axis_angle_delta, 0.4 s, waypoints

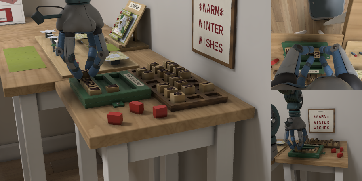R 440 -151 55, 0 0 -100, 75 66 0, 30, tips 0 -24 158, 24 0 157, 0 24 157, -24 0 157. Base. Camera 155 -1108 337, 38 86 -33, 91 -41 -4

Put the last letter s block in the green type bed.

position: 0.1 0.8 0.1; rotation: -0.97 0.25 0.00 0.1; gripper: 2.8; thumb: 0.0 0.0 0.0; index: -0.2 0.0 -0.1; middle: 0.0 -0.1 -0.1; ring: 0.1 0.0 0.0
base: 0.0 0.0 0.0
